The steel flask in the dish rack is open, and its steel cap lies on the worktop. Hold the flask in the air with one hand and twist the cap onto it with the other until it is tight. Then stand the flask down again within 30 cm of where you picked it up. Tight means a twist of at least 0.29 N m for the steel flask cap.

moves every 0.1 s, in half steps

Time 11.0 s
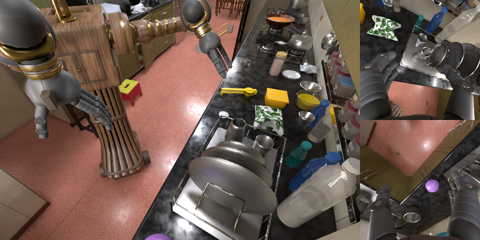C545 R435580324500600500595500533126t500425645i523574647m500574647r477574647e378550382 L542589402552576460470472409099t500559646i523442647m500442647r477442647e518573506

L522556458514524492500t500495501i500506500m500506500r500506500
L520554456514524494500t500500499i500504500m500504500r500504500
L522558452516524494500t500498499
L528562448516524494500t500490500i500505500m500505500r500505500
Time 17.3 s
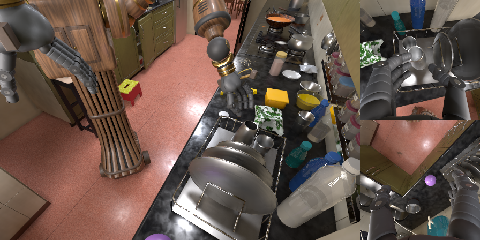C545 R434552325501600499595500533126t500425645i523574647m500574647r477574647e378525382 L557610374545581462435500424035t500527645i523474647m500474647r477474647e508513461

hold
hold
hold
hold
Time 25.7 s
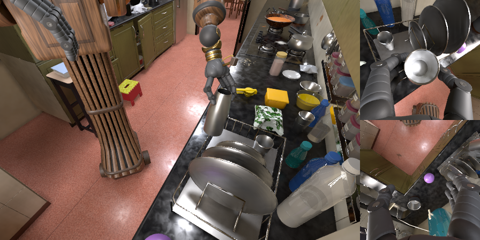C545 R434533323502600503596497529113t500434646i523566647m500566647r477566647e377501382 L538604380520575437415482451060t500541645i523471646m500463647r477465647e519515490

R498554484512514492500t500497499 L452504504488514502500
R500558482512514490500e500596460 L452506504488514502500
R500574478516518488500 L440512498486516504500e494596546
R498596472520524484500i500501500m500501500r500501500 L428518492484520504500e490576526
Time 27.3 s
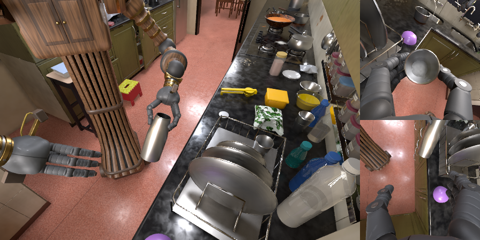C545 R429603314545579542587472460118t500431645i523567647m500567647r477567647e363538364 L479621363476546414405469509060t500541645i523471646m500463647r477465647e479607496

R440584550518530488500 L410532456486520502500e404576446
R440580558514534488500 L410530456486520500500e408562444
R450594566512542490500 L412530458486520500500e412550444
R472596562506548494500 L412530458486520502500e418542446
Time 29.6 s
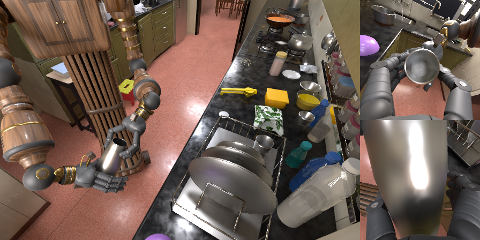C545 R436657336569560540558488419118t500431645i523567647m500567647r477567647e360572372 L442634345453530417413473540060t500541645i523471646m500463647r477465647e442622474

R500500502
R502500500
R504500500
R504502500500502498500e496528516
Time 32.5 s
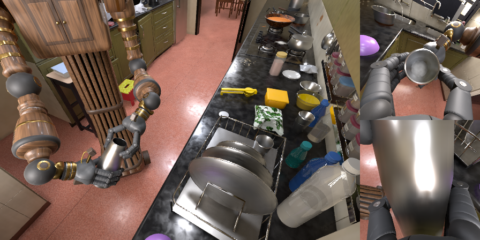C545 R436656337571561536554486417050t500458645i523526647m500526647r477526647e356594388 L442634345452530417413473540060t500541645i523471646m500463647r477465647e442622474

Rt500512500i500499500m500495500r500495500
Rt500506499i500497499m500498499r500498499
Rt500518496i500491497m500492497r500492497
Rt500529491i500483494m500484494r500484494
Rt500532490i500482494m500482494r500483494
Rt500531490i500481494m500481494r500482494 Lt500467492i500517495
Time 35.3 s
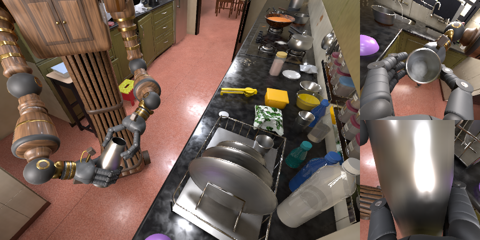C545 R436655337571561536554486417036t500467643i523521645m500521645r477521645e356595388 L442633345452530417413472540074t500549645i523462647m500457647r477458647e442622474

Lt500509500
Lt500502500
L500498502t500498500
L506482510t500497500
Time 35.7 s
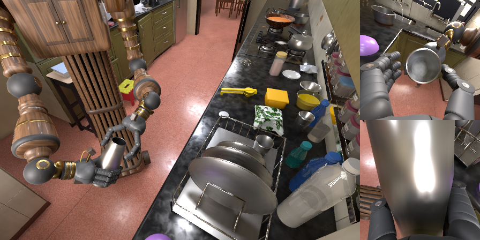C545 R436655337571561536554486417036t500467643i523521645m500521645r477521645e356595388 L442633345452529417413472540085t500554645i523450646m500451647r477450647e442622474

L518466520
L538454540508498500500
L554448562516496502500
L556446580524494502500
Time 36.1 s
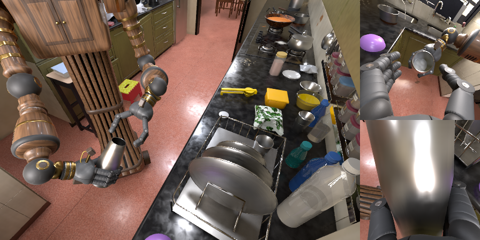C545 R436656337571560536554486417036t500467643i523521645m500521645r477521645e356595388 L451623355454536419412468536084t500552645i523450646m500451647r477450647e453620482

L552448588532494504500
L538454592536492502500
L524458592538488502500
L514464590538486502500
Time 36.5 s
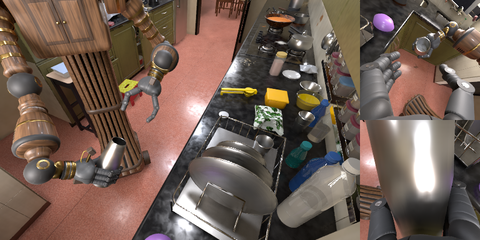C545 R436655337571561536554486417036t500467643i523521645m500521645r477521645e356595388 L459613375459557428411459519084t500552645i523450646m500451647r477450647e478608497

L508472590540482500500
L508482588542478500500
L520498578540472502500
L538516564536466502500
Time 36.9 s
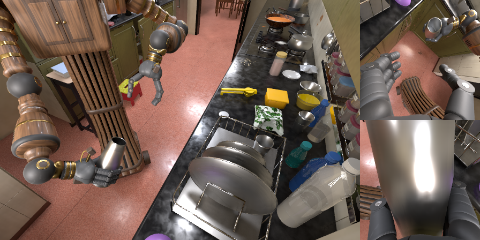C545 R436655337571561536554486417036t500467643i523521645m500521645r477521645e356595388 L463612394471576442410458489084t500552645i523450646m500451647r477450647e499586508

L564538538528462506500
L588558516522460508500
L600564510518460508500
L600564514518462506500
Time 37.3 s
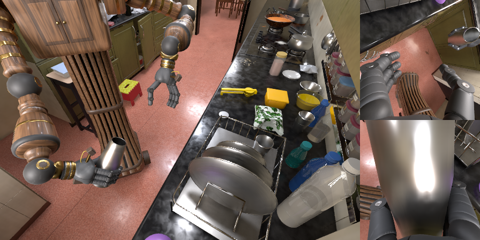C545 R436655337571561536554486417036t500467643i523521645m500521645r477521645e356595388 L479622398482583448419457460084t500552645i523450646m500451647r477450647e508569512

L594556528522460506500
L588550540526458506500
L586544546528456506500
L586542550528454506500
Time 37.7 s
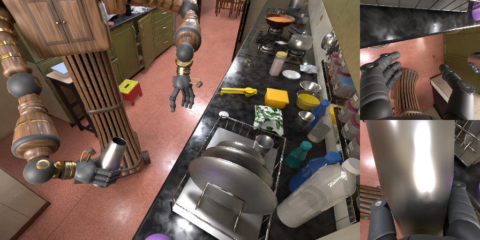C545 R436655337571561536554486417036t500467643i523521645m500521645r477521645e356595388 L502636407493592462442465426084t500552645i523450646m500451647r477450647e511562512

L592542550528456504500
L594544552526456506500
L594546556522456506500
L594546560520456504500
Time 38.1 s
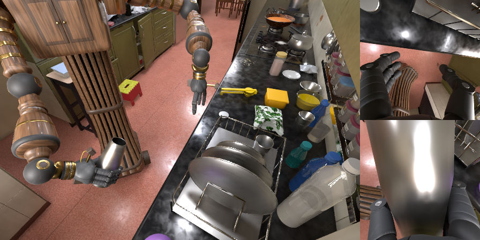C545 R436656337571561536554486417036t500467643i523521645m500521645r477521645e356595388 L523646419498598478472479406084t500552645i523450646m500450647r477450647e512561512

L592544562520454504500
L592540562520454504500
L596538556520454502500
L600536546518452502500
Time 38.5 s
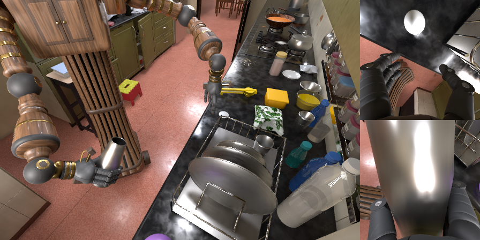C545 R436655337571561536554486417036t500467643i523521645m500521645r477521645e356595388 L544655432500600493507493401084t500552645i523450646m500450647r477450647e509569510

L594534532512452502500
L582530518510458500500
L564522508508468500500
Ri500483496m500484496r500482495 L544514500504476498500
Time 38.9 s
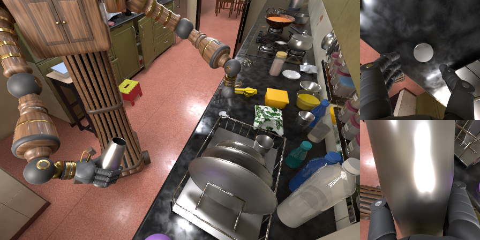C545 R436656337571561536554486417036t500467643i523521645m500521645r477521645e356595389 L560661435499600499534499406084t500552645i523450646m500450647r477450647e506581499

L524508498502486498500
L510502500502494498500
hold
L502498500
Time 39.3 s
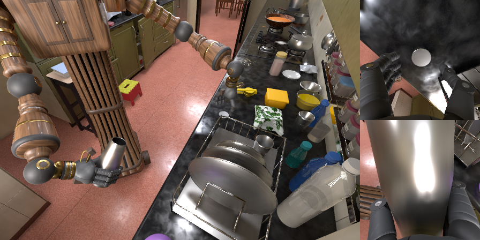C545 R436655337571561536554486417037t500466643i523521645m500521645r477521645e356595388 L563662435500600500540500408084t500552645i523450646m500450647r477450647e505583495

hold
hold
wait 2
L500500502
L500504502
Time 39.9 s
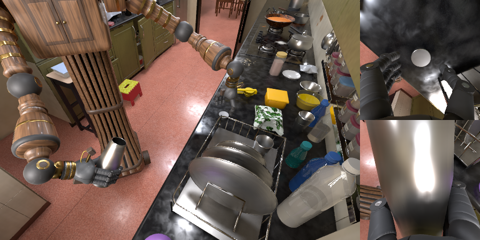C545 R436655337571561536554486417037t500466643i523521645m500521645r477520645e356595388 L563662435500600500540500408084t500552645i523450646m500450647r477450647e505583495

hold
L498500500
hold
hold
L498506498t500495500i500505500m500504500r500505500
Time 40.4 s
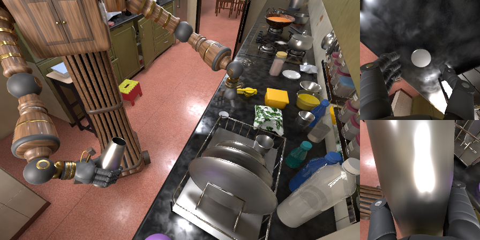C545 R436656337571561536554486417037t500466643i523521645m500521645r477520645e356595388 L563663435500600500540500408084t500552645i523450646m500450647r477450647e505583495

L498514496
L498528496t500495500m500504500
L498540496t500492500i500504500m500504500r500503500
L498540498t500499500i500501500m500501500r500501500
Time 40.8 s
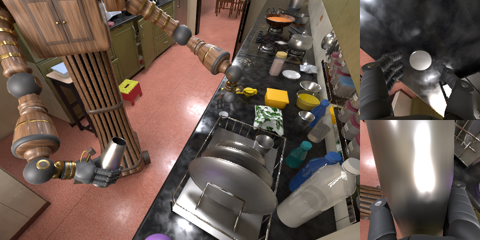C545 R436655337571561536554486417037t500466643i523521645m500521645r477520645e356595388 L563668434500600500540500408075t500547645i523455646m500454647r477455647e503587491

L498534500t500496500i500504500m500504500r500504500
L500524500t500487499i500508500m500509500r500508500
L500516500t500501500i500499500m500499500r500499500
Lm500497500
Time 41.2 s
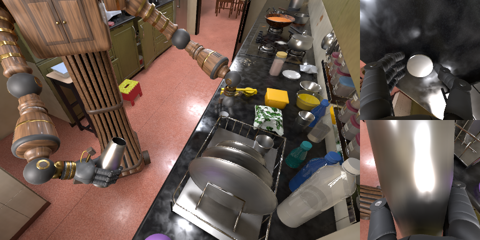C545 R436655337571561536554486417037t500466643i523521645m500521645r477520645e356595388 L563674434500600500540500408063t500541645i523460646m500460647r477460647e501590487

hold
hold
hold
Lt500496500i500505500m500504500r500504500
Lt500488500i500512500m500512500r500512500
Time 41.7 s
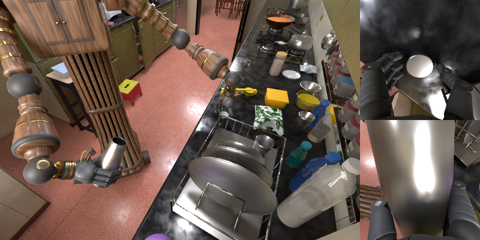C545 R436655337571561536554486417037t500466643i523521645m500521645r477520645e356595388 L563675434500600500540500408073t500546645i523455646m500455647r477455647e501590487

Li500512500
Lt500488500i500512500m500512500r500512500
Lt500488500i500512500m500512500r500512500
Lt500501500i500512501m500500499r500512500
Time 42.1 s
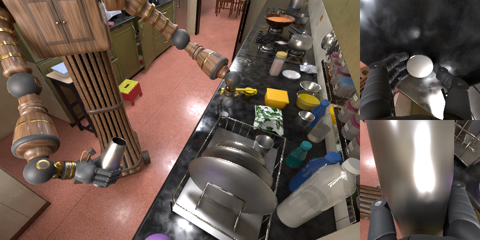C545 R436655337571561536554486417037t500466643i523521645m500521645r477520645e356595388 L563675434500600500540500408053t500536646i523470646m500465647r477469647e501590487

Lt500494498i500501500m500504499r500502499
Lt500480494i500505498m500511497r500504498
Lt500467489i500510496m500517497r500509497
Lt500466487i500514495m500520495r500513496
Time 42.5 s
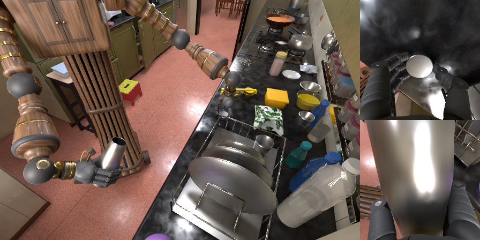C545 R436655337571561536554486417037t500466643i523521645m500521645r477520645e356595388 L563675434500600500540500408051t500533645i523471646m500464647r477473646e501590487

L500496502t500467488i500517495m500523495r500515496
L498480502m500524495
L490462500500494502500
L466452498502480510500
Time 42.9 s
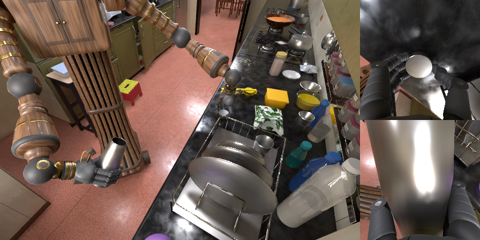C545 R436656337571561536554486417037t500466643i523521645m500521645r477520645e356595388 L562672434500600500541500409051t500532644i523471646m500464647r477474646e502588490

L442450496504466516500
L422456494508458520500
L410462488510454522500
L406464480512452522500
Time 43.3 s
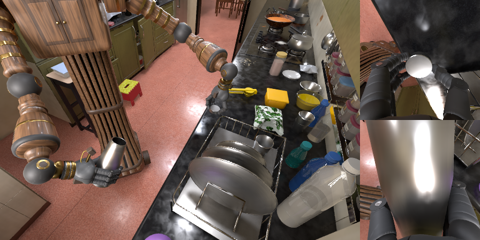C545 R436655337571561536554486417037t500466643i523521645m500521645r477520645e356595388 L549662433488599503562510422051t500532644i523472646m500464647r477474646e503585497

L402462470512452522500
L402458454508454520500
L406456440504458518500
L412454430502460516500
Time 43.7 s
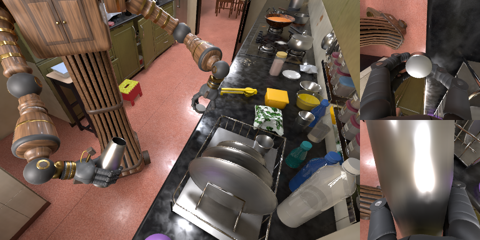C545 R436655337571561536554486417037t500466643i523521645m500521645r477520645e356595388 L525653423471596502584526452051t500532644i523472646m500464647r477474646e502586497

L418454426500462514500
L418456424502462514500
L418456424502460514500
L420454424504460516500
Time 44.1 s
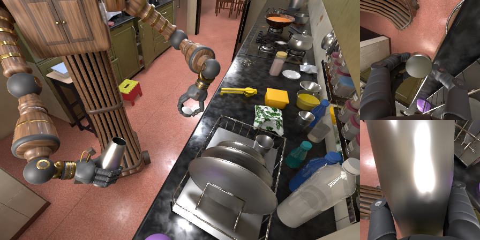C545 R436656337571561536554486417037t500466643i523521645m500521645r477520645e356595388 L507643406462592493591535479051t500532644i523472646m500464647r477474646e498593490

L420454424504462516500
L420452424504462516500
L420452426504462516500
L420452426502462514500
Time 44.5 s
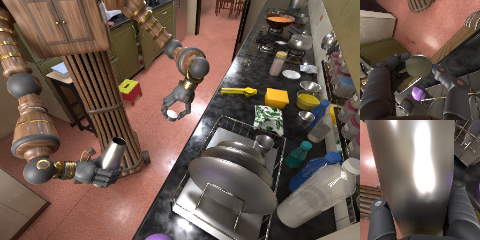C545 R436656337571561536554486417037t500466643i523521645m500521645r477520645e356595388 L489632389455588484588546507051t500532644i523472646m500464647r477474646e490601478

L420452426502462514500
L420452426502460514500
Ri500482495 L420454424502458514500
L420454426504458516500
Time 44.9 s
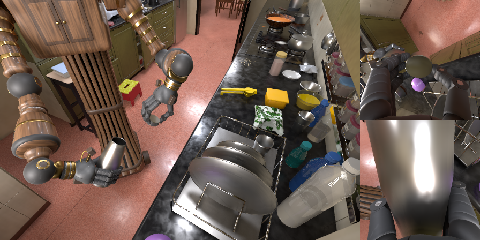C545 R436655337571561536554486417037t500466643i523521645m500521645r477520645e356595388 L471622372453584472577555533051t500532644i523472646m500464647r477474646e478608464

L420454428504456516500
L426460434502458516500
L436470442502466514500
L452490458500478510500
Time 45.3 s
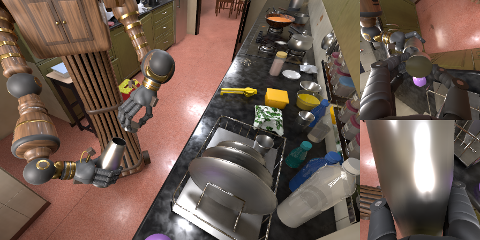C545 R436656337571561536554486417037t500466643i523521645m500521645r477520645e356595388 L455614357454579460557561555051t500532644i523472646m500464647r477474646e462612451

L466510472500488506500
L482514486
hold
hold
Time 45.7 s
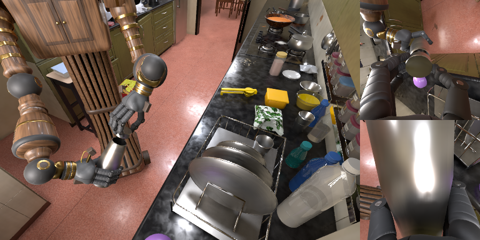C545 R437656338571561536555486417037t500466643i523521645m500521645r477520645e356595389 L451616353454578458552562558051t500532644i523472646m500464647r477474646e455613449

R498492500 L498494502
hold
L498498498
hold
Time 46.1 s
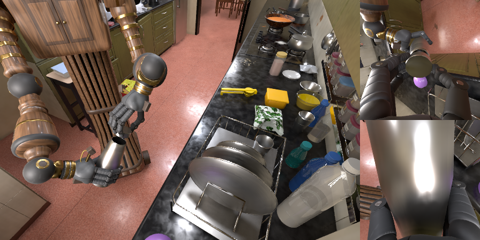C545 R436655337571561536554486417037t500466643i523521645m500521645r477520645e356595389 L451615353454578458552562558051t500532644i523472646m500464647r477474646e455613448

Li500518494m500525494r500514496
L500500504
R500502502 L502508504
hold
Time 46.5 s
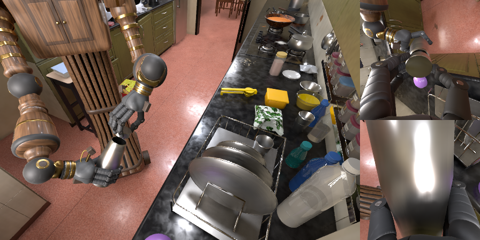C545 R436655337571561536554486417037t500466643i523521645m500521645r477520645e356595389 L451616353454578458552563558051t500532644i523472646m500464647r477474646e455613449

hold
hold
hold
L496508498
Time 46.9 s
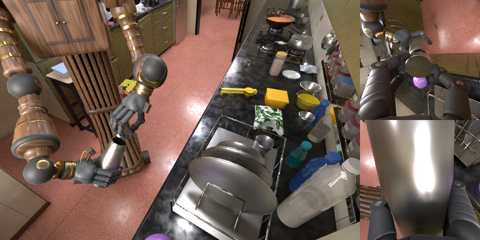C545 R436655337571561536554486417037t500466643i523521645m500521645r477520645e356595389 L451617353454578458552563558051t500532644i523472646m500464647r477474646e455613449

L492520492
L490522490
L490518492
L490510496
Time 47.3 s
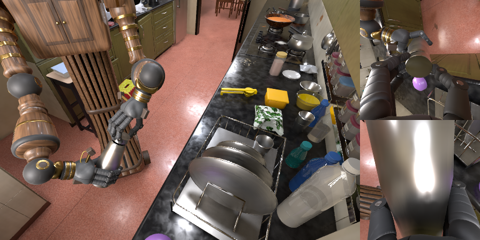C545 R436656337571561536554486417037t500466643i523521645m500521645r477520645e356595389 L448621351454578458552563558051t500532644i523472646m500464647r477474646e452614449

L492506498498502498500
R502492500 L500498498488520488500
L504500498476542476500
L504502498464562464500
